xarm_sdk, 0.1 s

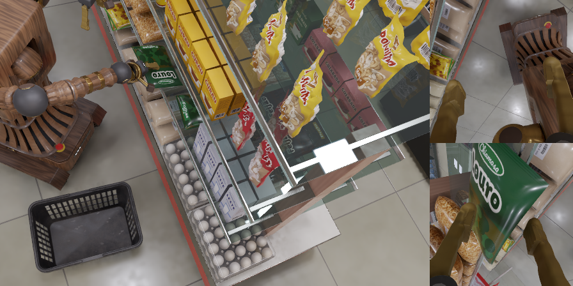R 517 167 696, 18 66 -73, -52 -57 -63, 63. L 289 208 839, 0 0 -100, 0 -100 0, 100. Camera 859 -657 2030, 0 44 -90, 92 35 17
right.set_servo_cartesian([517.2, 166.9, 695.6, -139.2, 14.1, -30.8])
right.set_gripper_position(536)
left.set_servo_cartesian([289.3, 207.7, 838.8, -180.0, 0.2, -0.1])
left.set_gripper_position(850)

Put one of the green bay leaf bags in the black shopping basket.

right.set_servo_cartesian([517.5, 175.5, 689.0, -128.5, 10.1, -31.6])
right.set_gripper_position(612)
left.set_servo_cartesian([289.3, 207.7, 839.1, -180.0, 0.1, -0.1])
